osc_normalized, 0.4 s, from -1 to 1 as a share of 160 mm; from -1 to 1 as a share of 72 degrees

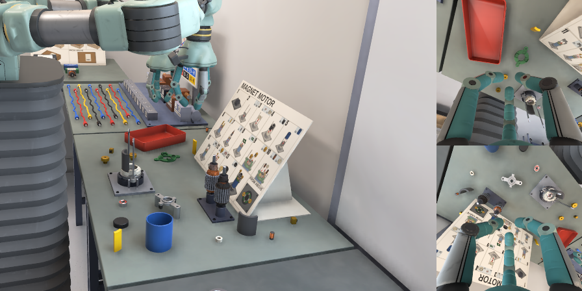R 497 -217 1081, 0 1 -100, -11 99 1, 24, tips 0 -20 147, 17 10 147, -17 10 147. L 508 133 997, -1 0 -100, 88 -47 -1, 24, tips 0 20 147, 17 -10 146, -17 -10 147. Base. Camera 136 -1222 1378, 37 86 -36, 93 -37 8

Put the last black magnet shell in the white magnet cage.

[0.198, -0.427, -0.288, -0.005, 0.003, 0.046, 0.66, 0.000, 0.000, 0.000, 0.000, 0.000, 0.000, 0.000, 0.000, 0.000, 0.444, -0.095, -0.367, 0.000, 0.003, 0.305, 0.66, 0.000, 0.000, 0.000, 0.000, 0.000, 0.000, 0.000, 0.000, 0.000, 0.000, 0.000, 0.000]
